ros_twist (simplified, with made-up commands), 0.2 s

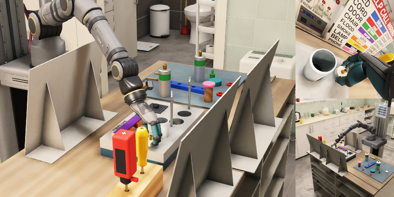R 619 -264 76, 2 1 -100, 86 -51 1, 27, tips 13 19 105, 20 58 106, 5 57 105. Base. Camera 1126 -1283 689, -42 82 -39, 90 45 -1

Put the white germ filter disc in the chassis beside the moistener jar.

twist: {linear: {x: 0.000, y: 0.000, z: 0.000}, angular: {x: 0.00, y: 0.00, z: 0.00}}
gripper: {position: 0.012}
thumb: {thumb_x: 0.000, thumb_y: 0.000, thumb_z: 0.000}
index: {index_x: 0.000, index_y: 0.000, index_z: 0.000}
middle: {middle_x: 0.000, middle_y: 0.000, middle_z: 0.000}
cmd_vel: {linear: {x: 0.000, y: 0.000}, angular: {z: 0.00}}
